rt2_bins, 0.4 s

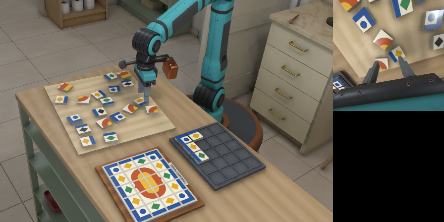R 621 70 933, 0 1 -100, -39 -92 -1, 53. Camera 1524 989 1824, -60 -53 -60, -71 70 9

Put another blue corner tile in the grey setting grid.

0 134 51 122 128 129 113 132
